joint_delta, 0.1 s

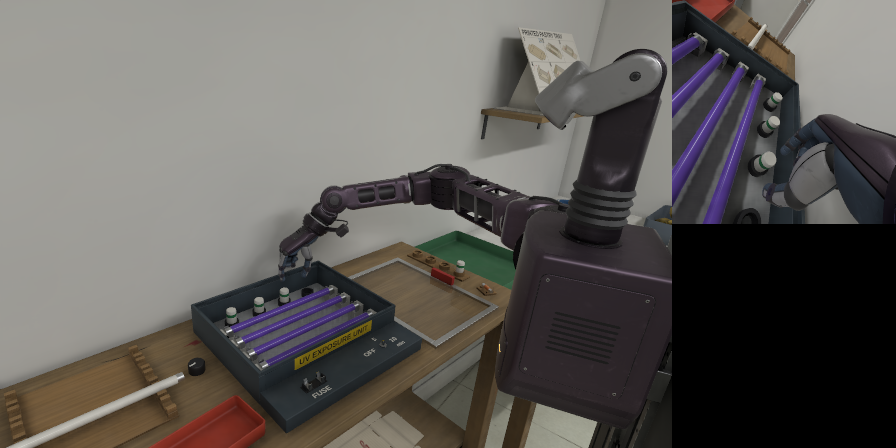R joints 90 52 -100 79 107 -45 -26, 586 -221 87, 0 0 -100, 71 71 0, 23, tips 12 17 104, 13 68 107, 5 36 62, -8 34 56, -18 33 50. Torso joints 656. Base. Camera 149 582 591, 36 -85 -38, -91 -40 4

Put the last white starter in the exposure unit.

R528575491581462496565497t500500500i500495499m500500500r500500500l500500500 B500500500
